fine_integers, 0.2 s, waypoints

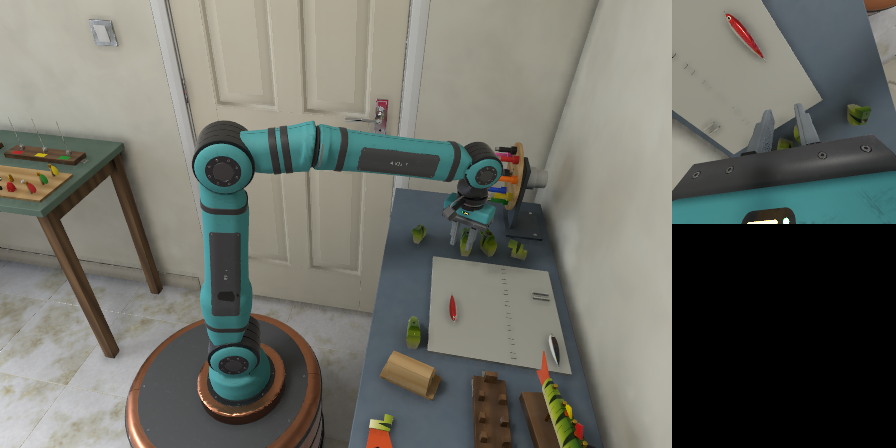R 629 205 132, 0 0 -100, -93 37 0, 29. Base. Camera 518 -733 875, -18 77 -61, 97 22 0
62871,20539,13173,17574,-26036,-77,2944,0,0,0

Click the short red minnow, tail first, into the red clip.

62970,9022,6634,22716,-21708,-36,2944,40,9,1
